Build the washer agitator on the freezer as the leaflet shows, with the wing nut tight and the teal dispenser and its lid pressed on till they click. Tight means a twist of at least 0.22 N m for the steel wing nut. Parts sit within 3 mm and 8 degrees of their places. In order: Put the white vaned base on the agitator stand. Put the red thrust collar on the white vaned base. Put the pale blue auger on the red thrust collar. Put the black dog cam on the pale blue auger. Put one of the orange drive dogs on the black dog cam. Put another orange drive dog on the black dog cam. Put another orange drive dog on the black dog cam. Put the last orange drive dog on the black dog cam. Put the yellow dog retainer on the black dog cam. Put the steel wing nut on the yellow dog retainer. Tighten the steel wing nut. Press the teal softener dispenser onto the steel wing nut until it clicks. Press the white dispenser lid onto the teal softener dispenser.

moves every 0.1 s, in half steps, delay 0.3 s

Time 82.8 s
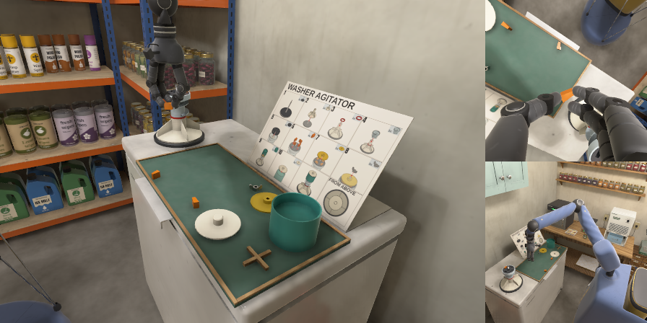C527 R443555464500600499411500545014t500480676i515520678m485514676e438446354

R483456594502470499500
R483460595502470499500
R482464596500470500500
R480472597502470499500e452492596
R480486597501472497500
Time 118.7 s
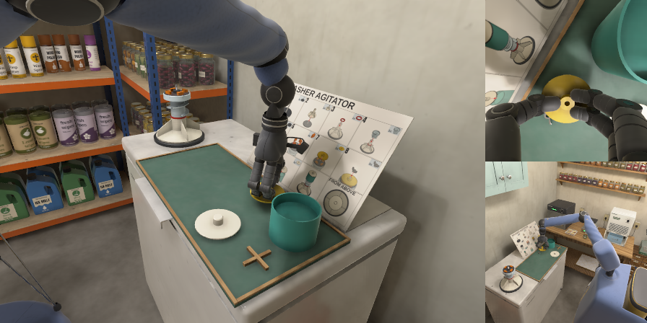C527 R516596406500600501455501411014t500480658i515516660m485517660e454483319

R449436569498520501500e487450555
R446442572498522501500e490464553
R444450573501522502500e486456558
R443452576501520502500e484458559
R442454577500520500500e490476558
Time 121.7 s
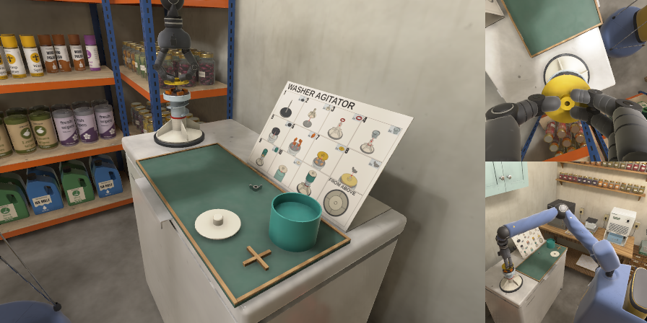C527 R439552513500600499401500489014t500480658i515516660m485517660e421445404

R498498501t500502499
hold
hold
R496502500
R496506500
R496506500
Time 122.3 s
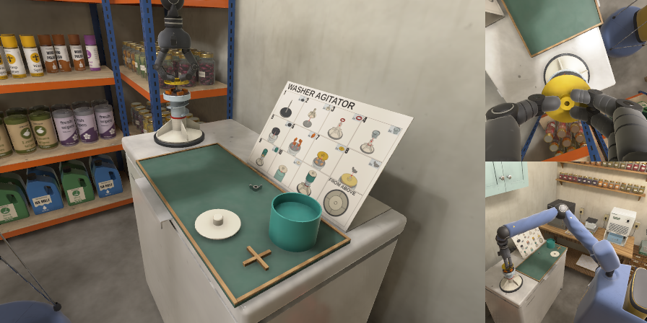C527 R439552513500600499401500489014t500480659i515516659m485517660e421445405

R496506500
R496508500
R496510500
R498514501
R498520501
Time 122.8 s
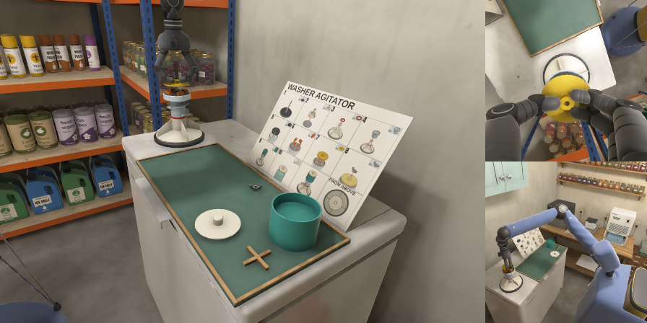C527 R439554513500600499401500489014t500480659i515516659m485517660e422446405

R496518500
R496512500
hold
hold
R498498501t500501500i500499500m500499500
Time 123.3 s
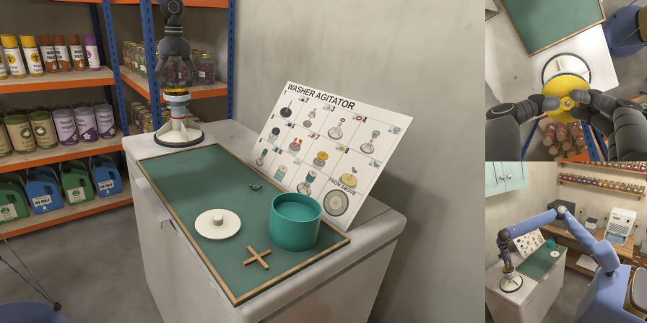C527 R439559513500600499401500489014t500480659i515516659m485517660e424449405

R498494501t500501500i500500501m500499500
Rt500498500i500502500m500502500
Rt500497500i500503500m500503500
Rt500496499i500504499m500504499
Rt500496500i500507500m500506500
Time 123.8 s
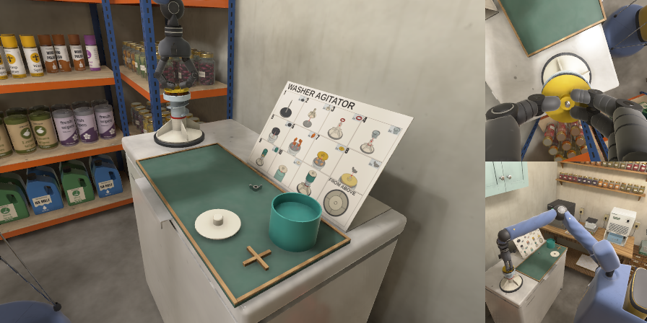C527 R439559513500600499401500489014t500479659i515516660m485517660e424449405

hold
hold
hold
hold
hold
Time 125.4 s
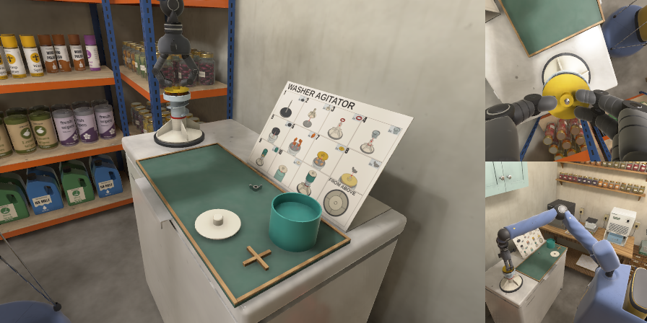C527 R439555513500600499401500489027t500474659i515524660m485524660e423448405

R560510422500466500500e524494439
R562524421500464500500e527500440
R558528423500464500500e526502443
R556532422499464498500e528508442
R556534422499464498500e542528439
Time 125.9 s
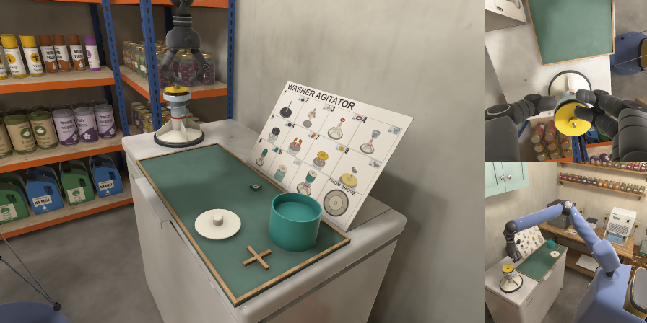C527 R451551496500600500407500463027t500474659i515524660m485524660e425440391

R557536421499464498500e545538437
R559540420500466500500e549544435
R555540425500466500500e543542440
R557540424499464498500e544550438
R555540425499464498500e536544444
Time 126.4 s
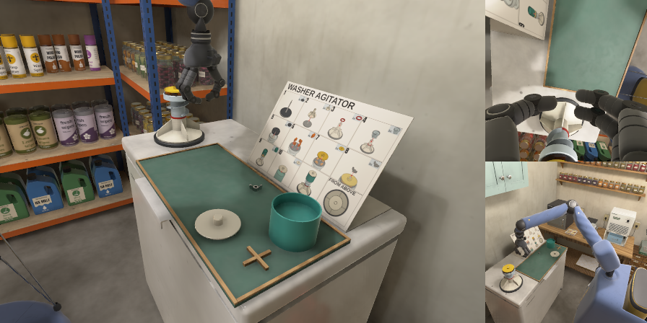C527 R468562474500600500426500433027t500474659i515524660m485524660e434444373

R555544425499464498500e533544443
R553542426499466498500e531548444
R555546425499466498500
R555544425499464498500e524544448
R553544426499464498500e526552447
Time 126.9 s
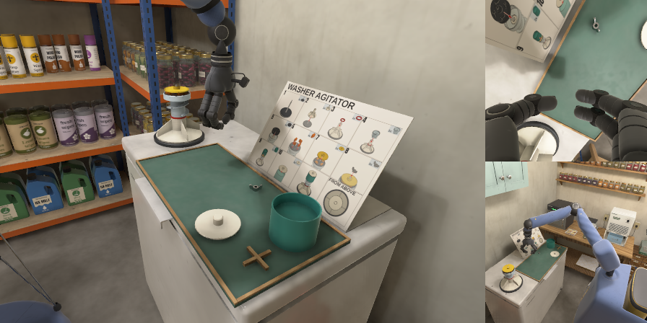C527 R484574452500600500454500411027t500474659i515524660m485524660e444456355

R555550425499464498500e522548452
R552548428501466497500e522552452
R547544436499472498500e520552457
R541542441499478498500e513538470
R530534459499488498500e508526482
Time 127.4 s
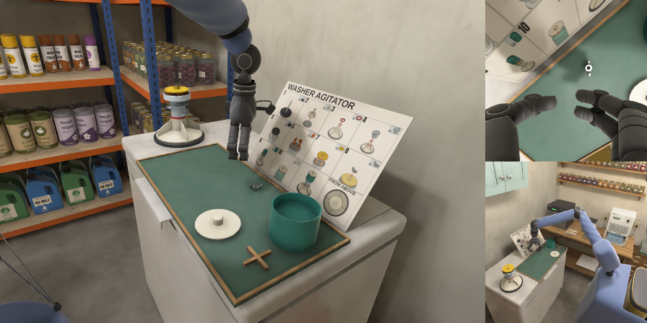C527 R500588431500600500487500401027t500474659i515524660m485524660e451468339

R517520477e510530485
R506508490e510526493
R500502496500500500500
hold
hold
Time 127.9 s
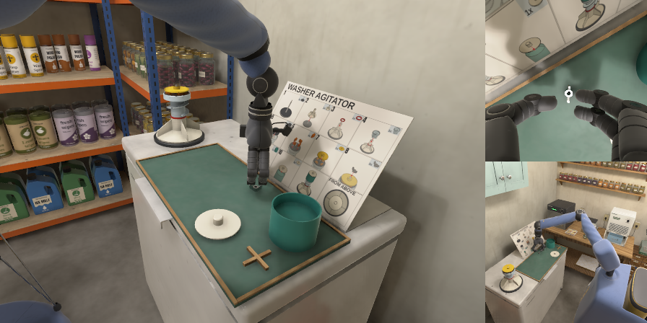C527 R510598419500600500501500400027t500474659i515524660m485524660e454477330

hold
R496496502
hold
R496494502
hold
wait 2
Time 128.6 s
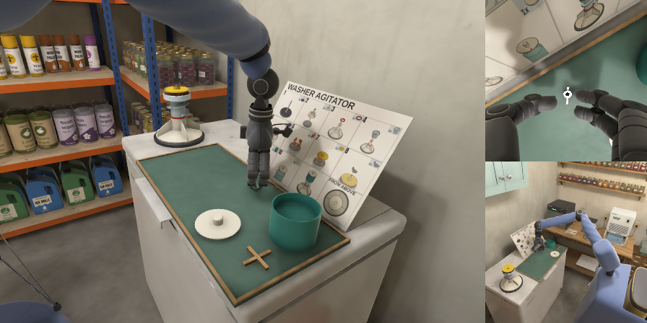C527 R510598419500600500501500400027t500474659i515524660m485524660e454478330

R498510501
R498524501
R498534501
R498538501e513538502
R497526499e512538496
R497510499e509530495
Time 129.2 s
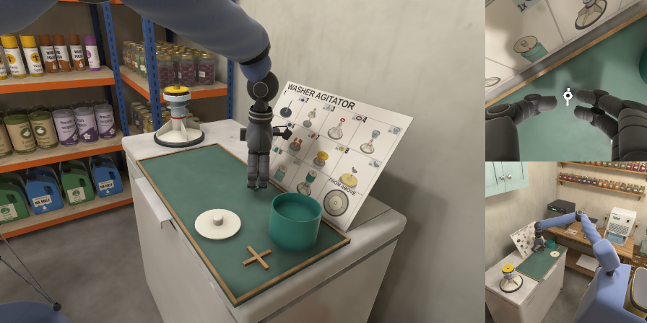C527 R510601419500600500501500400027t500474659i515524660m485524660e455480330

Re506520499
hold
hold
Rt500506500i500496500m500496500
Rt500507500m500495500
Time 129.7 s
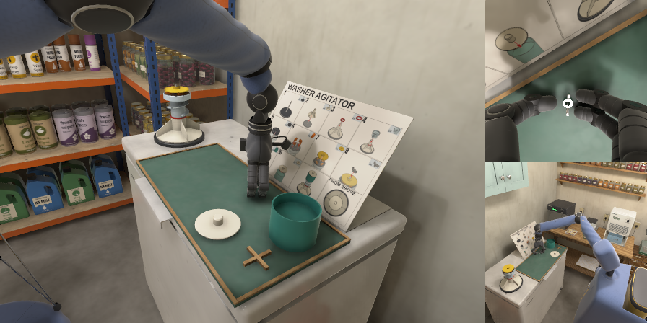C527 R510607419500600500501500400027t500474659i515524660m485524660e457486329

Ri500496500
Rt500503500i500496500m500495500
Rt500502500i500496500m500495500
Rt500502500i500496500
Rt500503500i500496500m500495500
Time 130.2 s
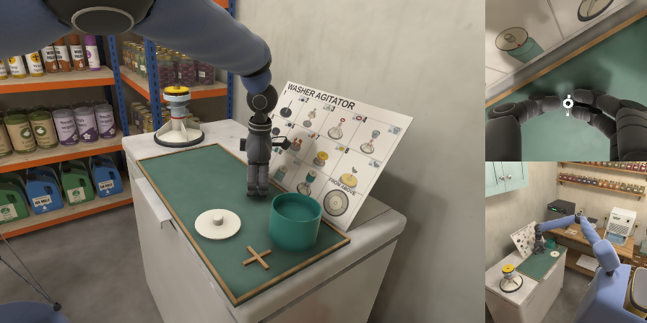C527 R510607419500600500501500400017t500481658i515520660m485520660e457486329

Rt500503500i500496500m500495500
Rt500504500i500496500
Rt500499500i500496500m500499500
Rt500500499i500500499
Rt500502498i500499499m500498499
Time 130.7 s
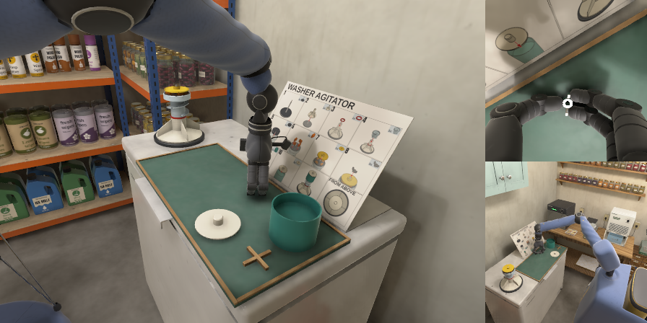C527 R510607419500600500501500400008t500483659i515515660m485513660e457487329

hold
hold
Rt500503499i500498499
R498498501
R497500499m500498499
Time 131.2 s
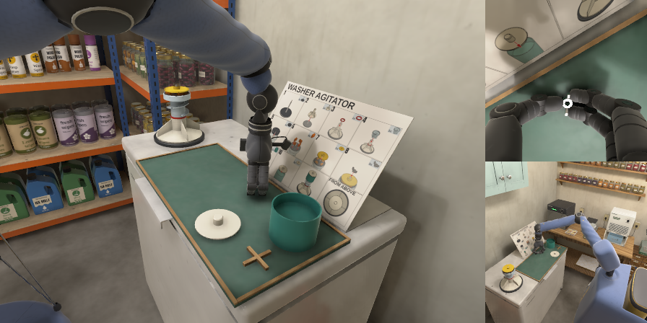C527 R510607419500600500501500400007t500484658i515514660m485513660e457487329

hold
hold
R494474506
R486450517
R469436540
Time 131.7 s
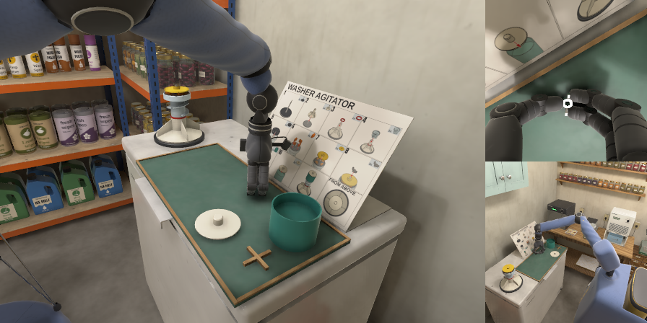C527 R510607419500600500501500400006t500484658i515514659m485512659e457487329

R451434561
R443438572
R444442573e494470551
R443444574e493472554
R442446573e489470556
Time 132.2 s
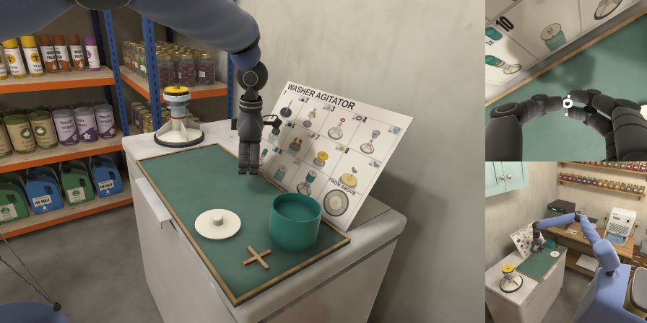C527 R502594429500600500501500400006t500484658i515514659m485512660e456481332

R441448575e480450563
R441448575e476450565
R441450575e483470561
R441452575e487480560
R441452575e481474562
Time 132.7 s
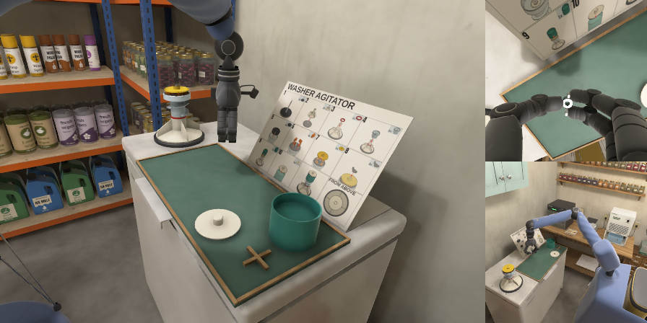C527 R487579450501600500501500400006t500484658i515514659m485512660e451469347

R441454575e466456568
R437454577e463456570
R437454577500498500500
R442458577
R442460577
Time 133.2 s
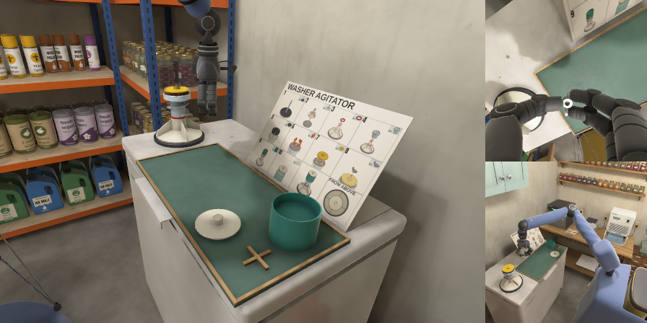C527 R471567471501600500501500400006t500484658i515514659m485512660e444458365

R440460578e468484567
R435460578e450464572
R435462581e447466574
R436468580e459488572
R443480574e468502567
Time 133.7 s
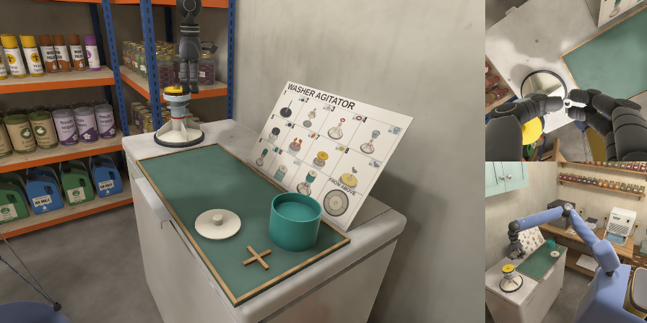C527 R455556493500600500501500400006t500484658i515514659m485512660e435451384

R450494563e475508559
R466508541e490514540
R483518518e503518519
R492512507
hold
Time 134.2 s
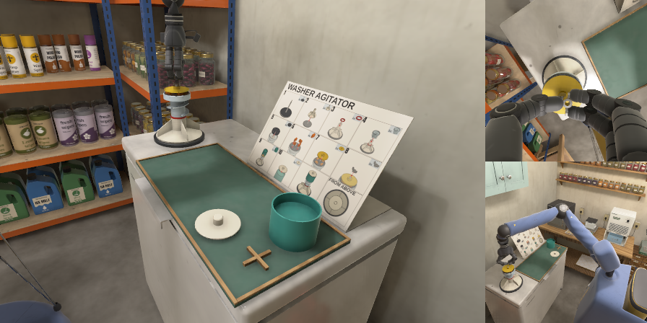C527 R439551513501600500501500400006t500484658i515514659m485512660e423445403

hold
R497502499
R496504497
R496506497
R497506499
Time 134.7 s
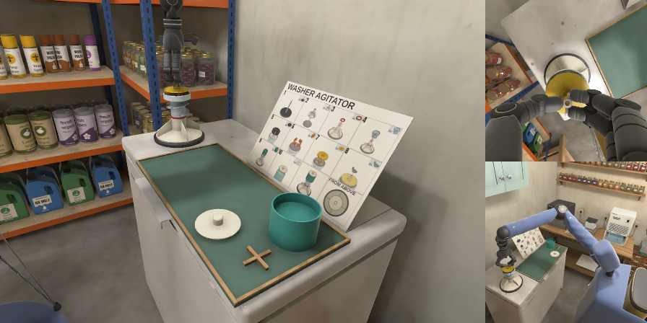C527 R438553514501600500501500400006t500484658i515514659m485512660e423447405

R496506502
R496506502
hold
hold
R498498501500540500500t500504498i500496498m500496498
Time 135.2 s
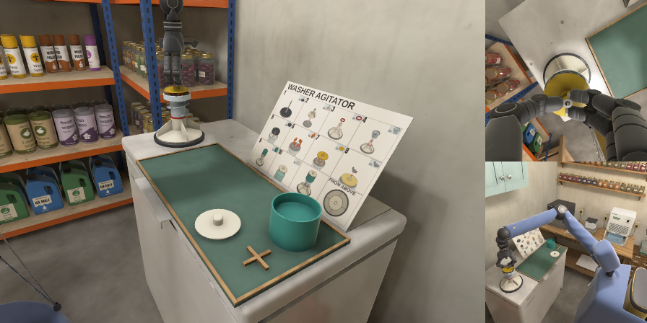C527 R438556514500600500501500400006t500484658i515514659m485512660e424448405

R500498500500578500500t500510494i500491495m500491495
R500498500501588502500t500518489i500485492m500484491
R499498498498590501500t500520487i500484491m500482489e519532506
R499498498498586501500i500484491m500482489
R499498498498582501500t500517490i500486493m500484492e508518507
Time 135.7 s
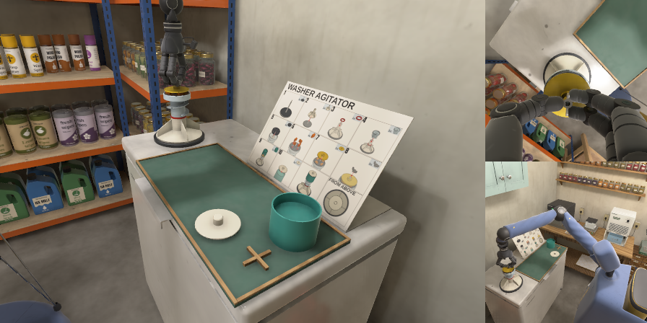C527 R438556514501600500464501407004t500485657i515513659m485512659e427452404

R499498498500552500500t500507496i500494497m500493497
R497498499500520500500t500499500i500501500m500500501
Rt500498500i500502500m500502500
Rt500497500i500503500m500503500
Rt500496499i500504499m500504499
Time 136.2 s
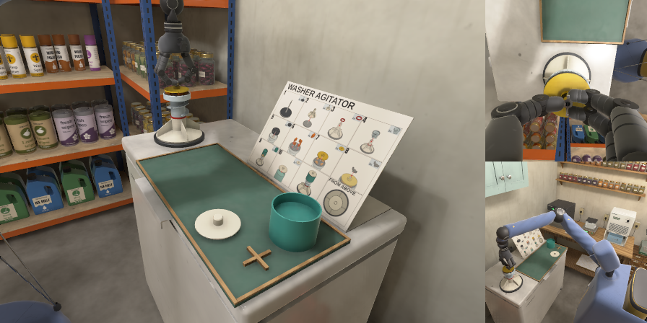C527 R439556513500600500414500449004t500485658i515512659m485512660e431457404

Rt500489501i500511500m500511499
Rt500491501i500510501m500511500
Rm500508501
hold
hold
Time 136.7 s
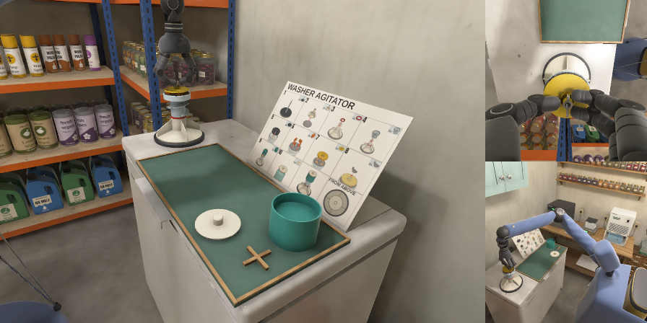C527 R439556513500600500414500449020t500477658i515520659m485520659e431457404

hold
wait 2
R492494498t500494500i500507500m500506500e490488503
R488490495t500489504i500515508m500514508e485478501
R485486494t500487508i500514509m500514509e487480498
R485488494e489482497
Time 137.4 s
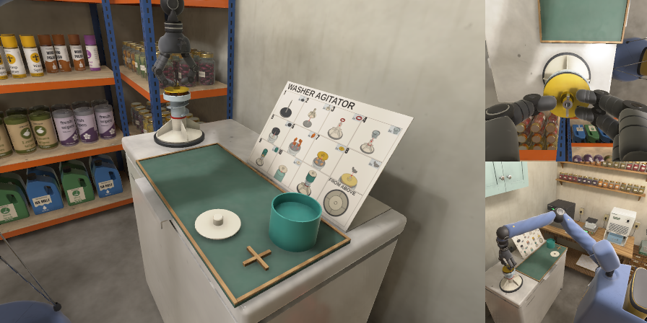C527 R439556513500600500414500449029t500473659i515525660m485526660e431457404

R485488492i500504503e489482497
R485488494e487482498
R487488493e488484499
R486488492e491484496
R493494479500498500500
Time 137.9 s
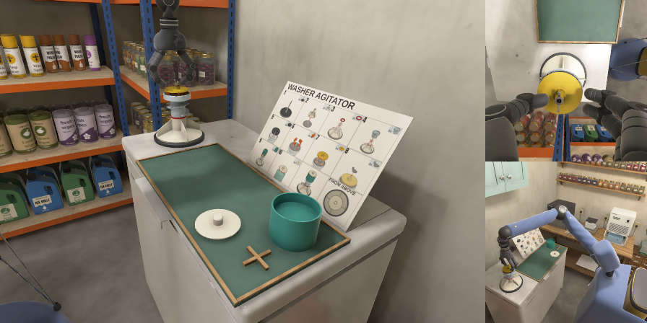C527 R435554511500600500414500449058t500459667i515540669m485540669e427450402

R499496469500496500500t500499501
R491498466500494500500
R479496470500494500500
R468496483500494500500
R462498493
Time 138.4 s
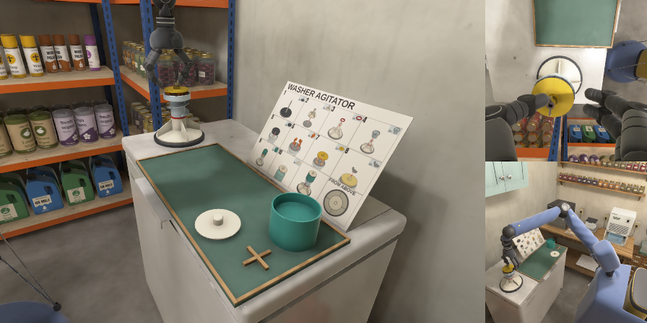C527 R434552506500600500415500447060t500458667i515541669m485540669e426446397

R465498507498496501500t500502499
R469498519498494501500t500503499
R480500531500494500500
R492500536500494500500
R507500535500494500500
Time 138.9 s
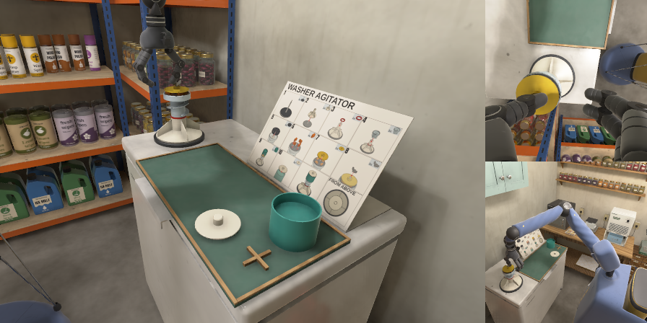C527 R426552503500600500418500443060t500457668i515541669m485540669e427444394

R521500530500494500500t500498501e488504529
R529500516500494500500t500496501
R533500502500496500500t500495501
R535500488500496500500t500494501
R530500475500496500500t500495501
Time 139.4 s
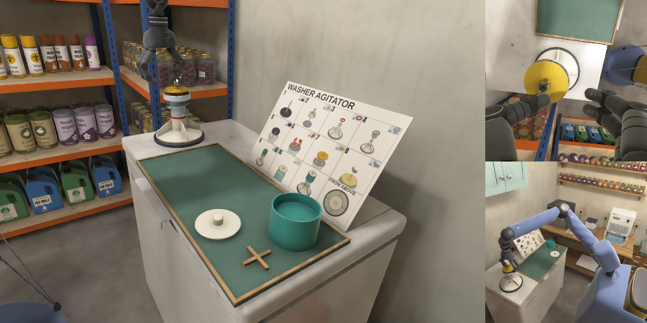C527 R428552511500600500421500439056t500462666i515541669m485540669e423445401

R516498466500496500500
R502496462499496498500
R488496465501496497500
R474498473500496500500t500502500
R466498487498494501500t500503500
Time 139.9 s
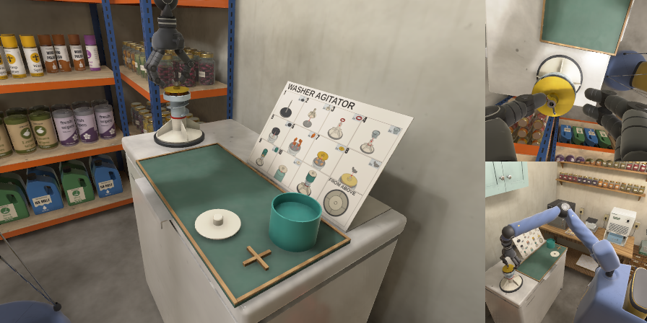C527 R435553506500600500424500435063t500455668i515541669m485540669e425445398

R463498499500494500500t500505499
R464498513500496500500
R470496525500494500500t500505499
R484498534e482502535
R498500538500494500500
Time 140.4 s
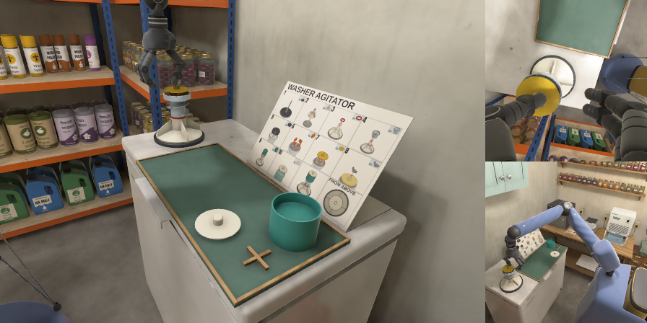C527 R429553501500600500426501432062t500456668i515541669m485540669e426443392

R511500533500494500500
R525500525500494500500t500497501
R532500512500494500500t500496501
R536500499500494500500t500494502
R533500485500496500500t500494502
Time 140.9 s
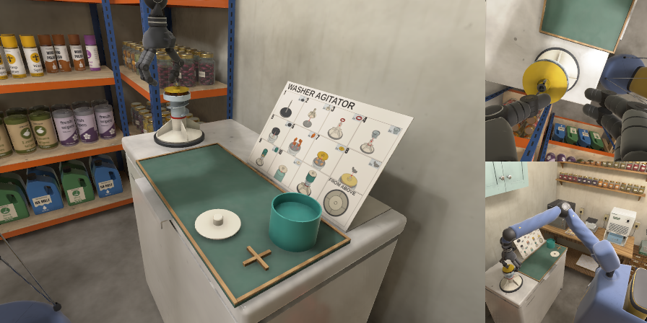C527 R428552509501600500430500429055t500463666i515541669m485540669e423443399

R524498473500496500500t500495501
R510498465500496500500
R496496463500496500500
R483496468500496500500
R471498477499496498500t500503499
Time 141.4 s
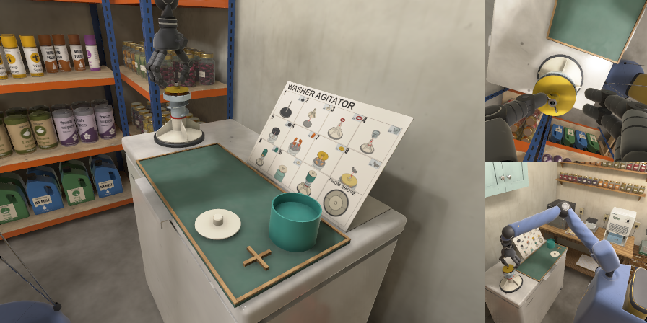C527 R436553506500600500434500425063t500455668i515541669m485540669e424444398

R465498490499496498500t500504499
R463498504500494500500t500505499e493494508
R468498517498494501500t500505499
R474498528498494501500
R488500536500494500500t500502500
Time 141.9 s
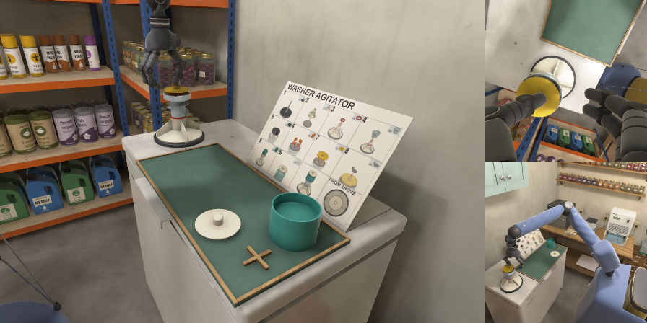C527 R431553500501600500437501423062t500455668i515541669m485540669e426442391

R502500538500494500500
R517500532501494502500t500498501
R529502523501494502500t500496501
R535502506500494500500t500494502
R536500494t500493502e512514498
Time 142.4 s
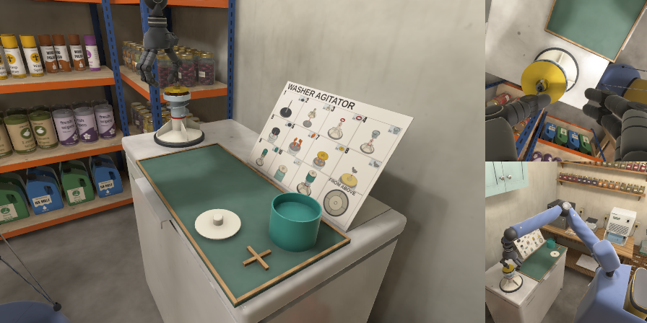C527 R428553507500600500441500420055t500463666i515541669m485540669e422441398

R531498481502496499500e519514485
R522498470500496500500t500497501e518506474
R507496462499496498500t500499500
R492496464499496498500t500501499
R477498474500496500500t500503499
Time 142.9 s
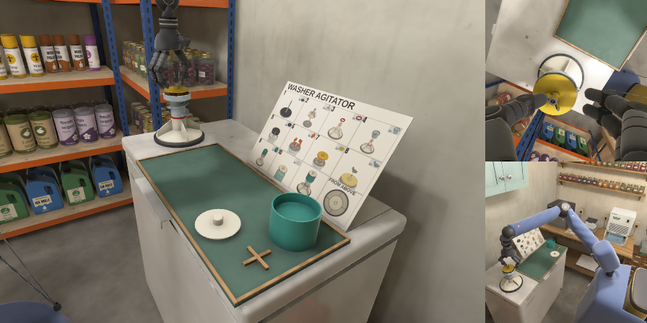C527 R437553506500600500445500416062t500455668i515541669m485540669e424444398

R468498483500494500500t500505499
R464498497
R464498508500496500500t500506499
R468498522498494501500t500504499
R479498532498492501500t500503499
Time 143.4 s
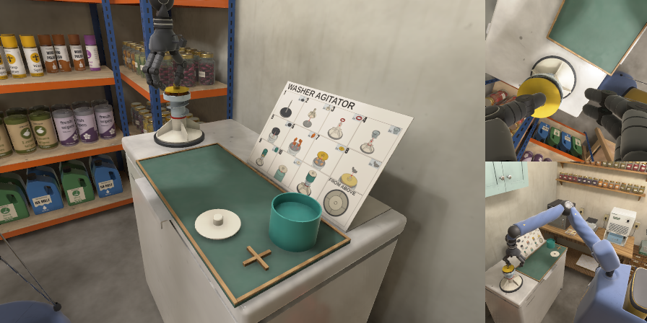C527 R433553499501600500449501414063t500455668i515541669m485540669e426442390

R493500538
R508502536500494500500t500498500
R521502527500494500500t500496501
R532500517500494500500t500495502
R535500502500494500500t500493502
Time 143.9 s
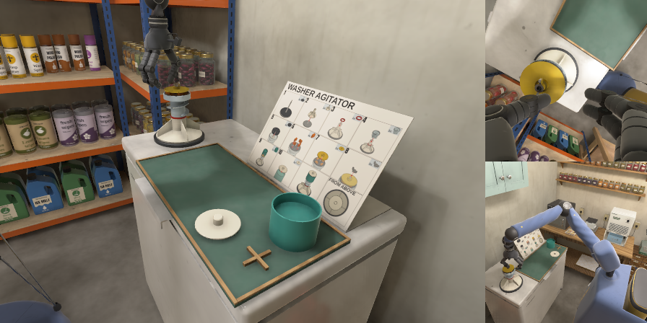C527 R429553505500600500452500412055t500463666i515541669m485540669e424442396

R533500489500496500500t500494502
R526498477502496499500t500495501
R518498470502496499500
R508496477t500501500
hold
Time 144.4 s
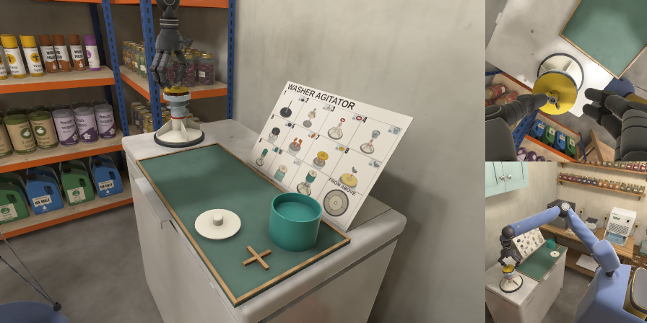C527 R437553507500600500458500409062t500456668i515541669m485540669e423443398

Rt500505499
Rt500506499
R496498502t500505500i500496494m500496494
R496498514499498498500t500504500i500488491m500488491
R494498526499496498500i500488492e485502535
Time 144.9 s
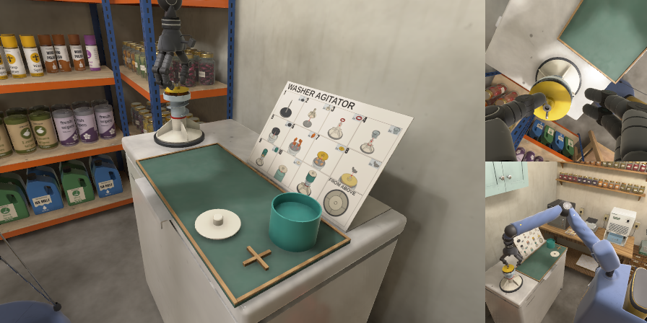C527 R439553503500600501459501409064t500454668i515541669m485540669e425443394

R492500532500496500500i500490496m500490496e484504538
R493498533500496500500i500494499m500493499
R495498532500494500500t500501499i500499499m500499499
R497498529t500509495i500495498m500495498
R495504516t500504494i500497500m500498500
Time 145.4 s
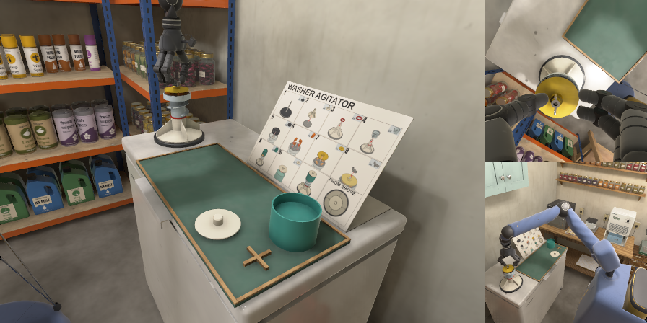C527 R439554509500600500461500408047t500458668i515528660m485528660e422443399

R496506505t500513492
R497508499t500502495i500499500m500499500
R497508499t500511493i500492497m500492497
R496508502t500504499i500500501m500500501
R496506502t500506500i500502501m500501501
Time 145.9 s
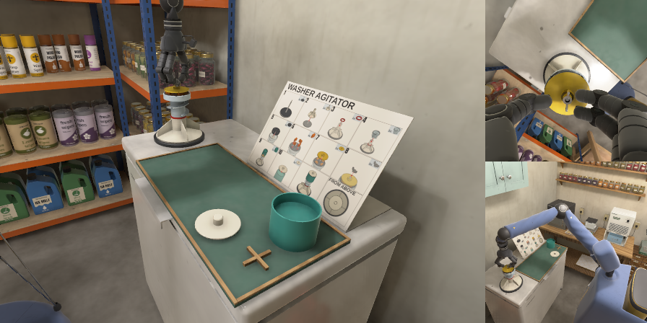C527 R438555514500600500463500407033t500468661i515523660m485524660e420444405

Rt500506498i500498499m500498499
Rt500502500i500502500m500502500
R498498501t500503501i500496501m500496501
Rt500503502i500497501m500497501
Rt500504501
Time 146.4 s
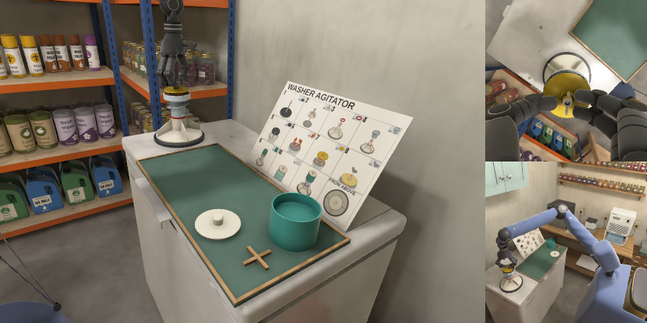C527 R438557514500600500463500407021t500476657i515521659m485521659e421445405

Rt500504500i500495500m500495500
Rt500504500i500495500m500495500
Rt500504500i500495500m500495500
Rt500504500i500495500m500495500
Rt500504500i500501500m500495500
